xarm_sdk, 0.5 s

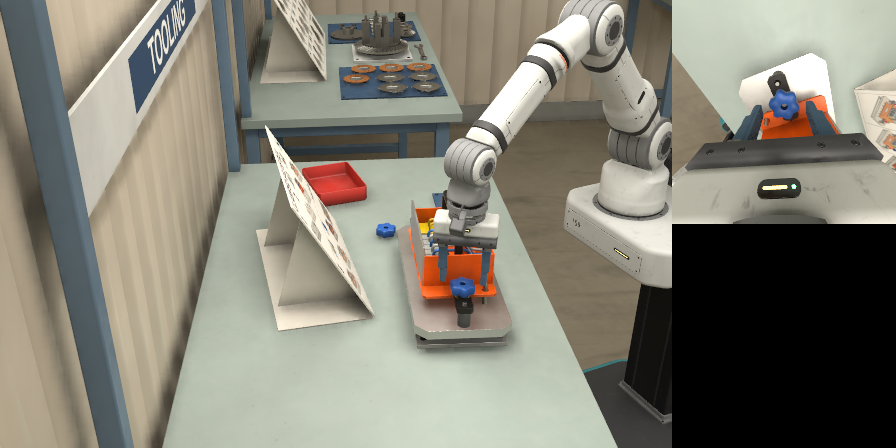R 624 206 136, 0 0 -100, 81 -59 0, 62. Camera 1286 1265 905, -32 -82 -47, -92 38 -3
arm.set_servo_cartesian([624.0, 205.7, 136.1, 179.8, 0.1, 53.8])
arm.set_gripper_position(478)

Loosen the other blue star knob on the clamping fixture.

arm.set_servo_cartesian([624.1, 205.1, 121.0, 179.7, -0.2, 54.0])
